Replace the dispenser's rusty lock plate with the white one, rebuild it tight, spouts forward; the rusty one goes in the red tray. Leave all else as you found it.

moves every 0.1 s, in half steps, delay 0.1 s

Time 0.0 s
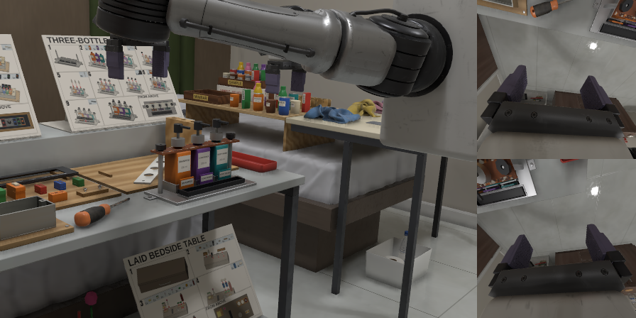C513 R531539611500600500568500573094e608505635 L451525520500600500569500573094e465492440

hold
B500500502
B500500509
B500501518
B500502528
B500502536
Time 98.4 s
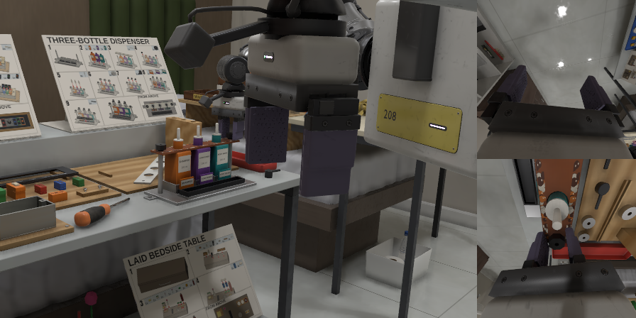C513 R497572613500600500428500569032e566486629 L511530361500600500463500593094e589497340

R500500500501618498500e498492499
R500498500500618500500
R500500500500618500500
R500500500500618500500
R500500500500618500500e497496498
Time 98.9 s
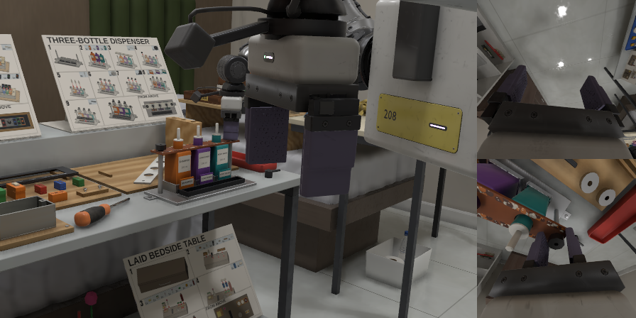C513 R497572613500600500525500597032e565483628 L511530361500600500463500593094e589497340

R500500500500618500500
R500500500500616500500
R500500500500616500500e495492497
R500500500500618500500
R500500500500618500500
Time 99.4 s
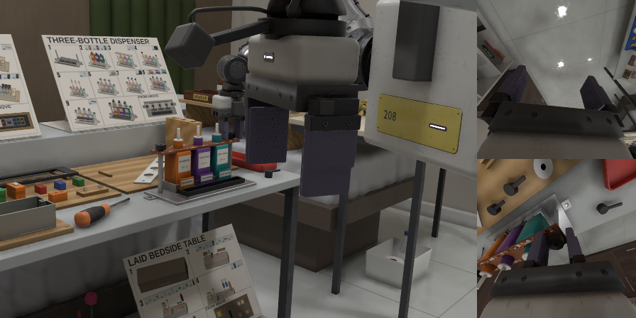C513 R497572613500600500597500526032e564481628 L511530361500600500463500593094e589497340

R500500500500618500500e495492497
R500500500500618500500
R500500500500608500468
R500500500500570500500
R500500500500528500500
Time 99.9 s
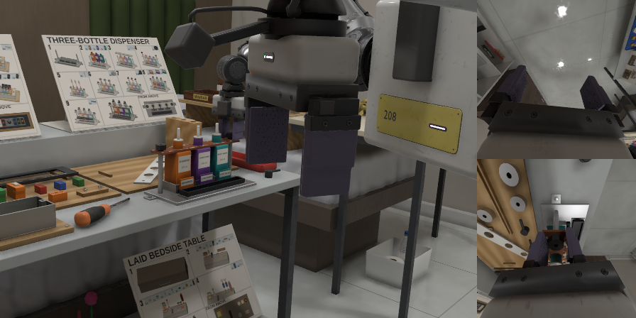C513 R497572613500600500581500441032e562479627 L511530361500600500463500593094e589497340

hold
hold
hold
hold
hold
R501500498500452500500e507510504
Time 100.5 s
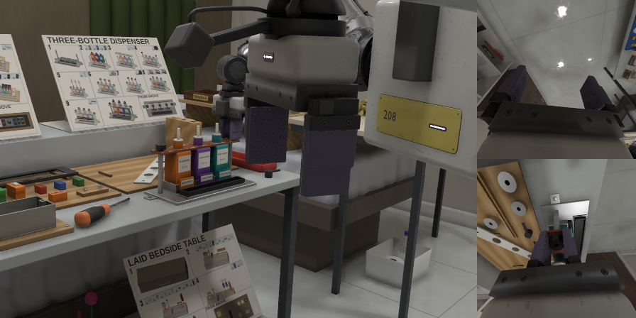C513 R497572613500600500577500436023e562479627 L511530361500600500463500593094e589497340

R501500498500406500500
R501500498500384500500
R501500498500382500500
R501500498500382500500
R503500499500382500500e508514505
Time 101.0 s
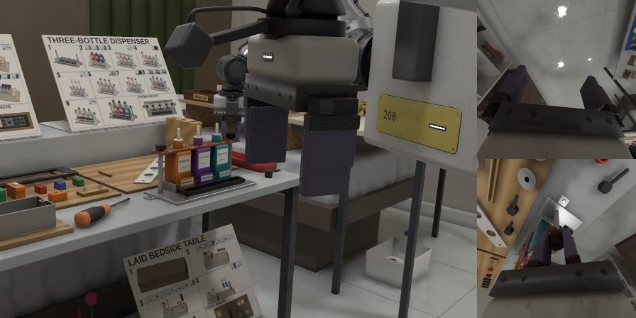C513 R496572613500600500597500526023e563481627 L511530361500600500463500593094e589497340

R503500499500382500500
R503500499500380500500
R503500499500380500500
R503500499500382500500e505510503
R503500499501382498500
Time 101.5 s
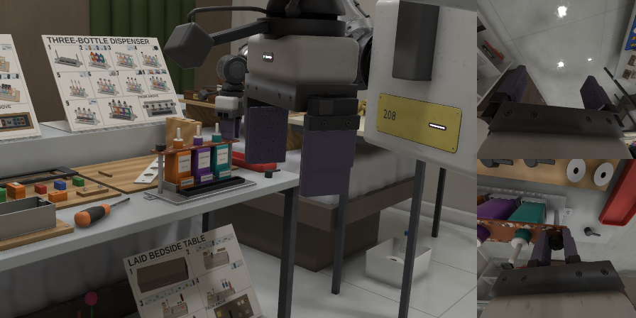C513 R496572613500600500525500597023e565484628 L511530361500600500463500593094e589497340

R503500499500382500500
R504500500500382500500e506510501
R504500500500382500500
R503500502500382500500
R503500502500382500500
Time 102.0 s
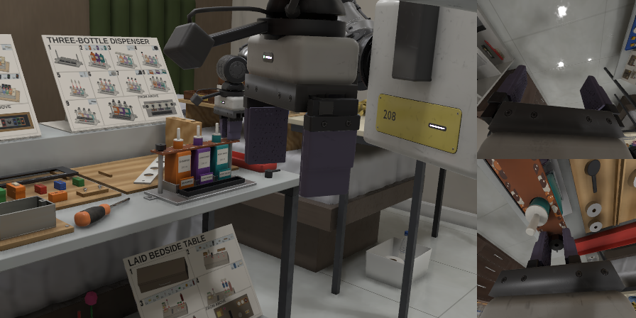C513 R496572613500600500428500569023e566485629 L511530361500600500463500593094e589497340

R503500502500382500500e505510503
R503500502500382500500
R502500501500382500500
R502500501500382500500
R502500501500382500500e508508503
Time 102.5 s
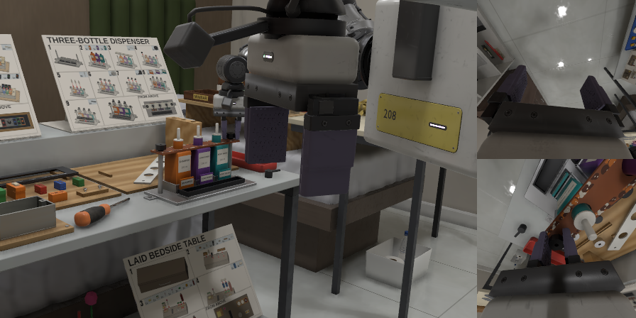C513 R496572613501600500404501470023e566487630 L511530361500600500463500593094e589497340

R501500503500384500500
R501500503500382500500
R501500503499382502500e506506501
R502500501499382502500
R500500500500390500510
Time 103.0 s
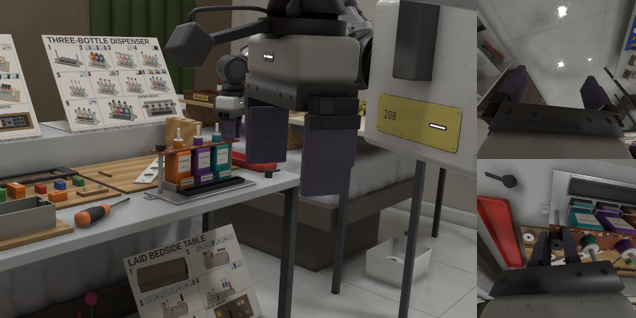C513 R497572613500600500479500402023e567489630 L511530361500600500463500593094e589497340

R500500500500430500509
R500500500499472502500
hold
hold
hold
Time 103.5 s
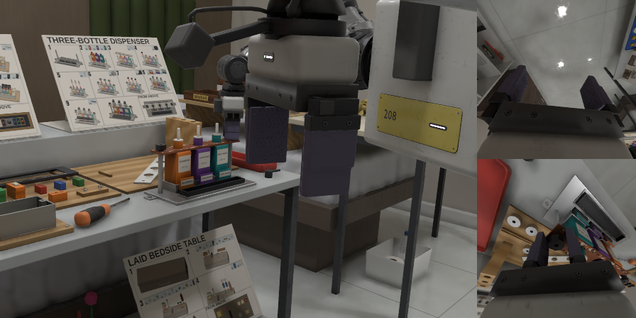C513 R497572613500600500510500400032e568489630 L511530361500600500463500593094e589497340

R500500500500508500500
R500500500500546500500e500504500
R500500500500590500500
R500500500500612500500
R500500500500616500500e500496500
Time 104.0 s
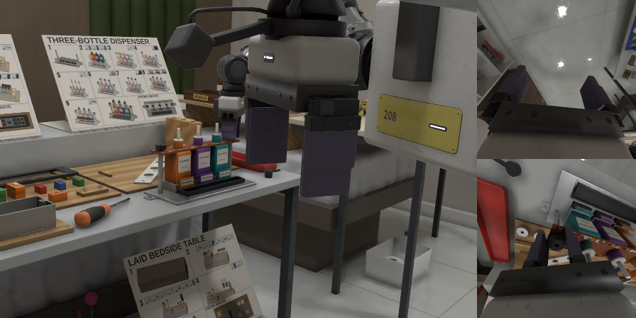C513 R497572613500600500458500409032e567488630 L511530361500600500463500593094e589497340

R500500500500618500500
R500500500500618500500
R500500500500618500500
R500500500500618500500e498496499
R500500500500618500500
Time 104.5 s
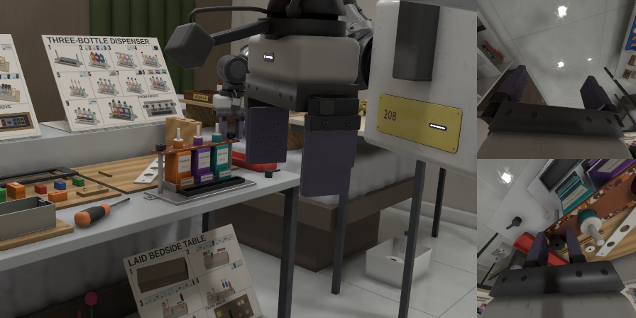C513 R497572613500600500400500492032e567487629 L511530361500600500463500593094e589497340

R500500500500618500500
R500500500500616500500
R500500500500618500500e498496499
R500500500500618500500
R500500500500618500500
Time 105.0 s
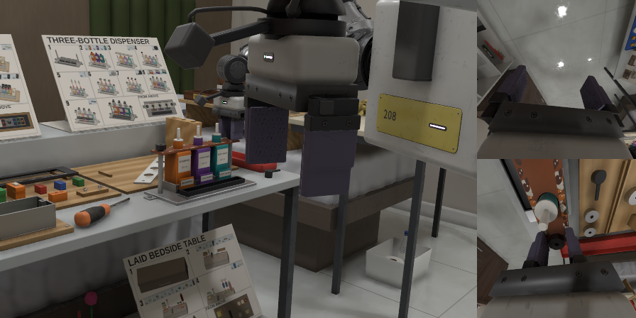C513 R497572613500600500444500583032e566485629 L511530361500600500463500593094e589497340

R500500500500618500500e497494498
R500500500500618500500
R500500500500616500500
R500500500500618500500e498494499
R500500500500618500500
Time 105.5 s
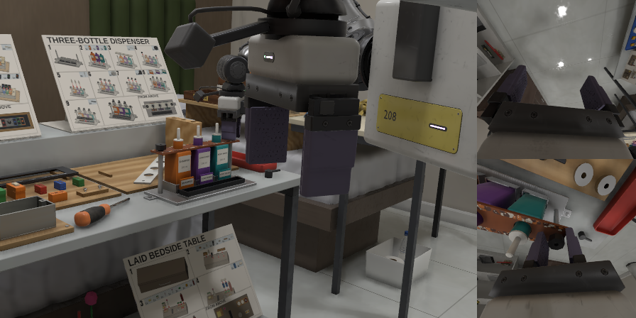C513 R497572613500600500545500589032e565483628 L511530361500600500463500593094e589497340

R500498500500618500500
R500500500500616500500
R500500500500616500500e497492498
R500500500500618500500
R500500500500618500500
